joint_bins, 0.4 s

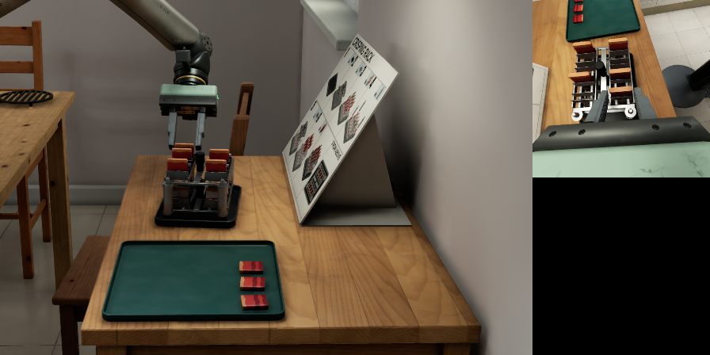R joints -35 56 5 72 -35 88 -33, 536 234 112, -6 -71 -70, -100 8 0, 41. Torso joints 582. Base. Camera 600 -1338 564, 6 95 -31, 100 -5 2

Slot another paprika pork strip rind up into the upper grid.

129 123 128 129 129 131 126 94 128 128 128 128
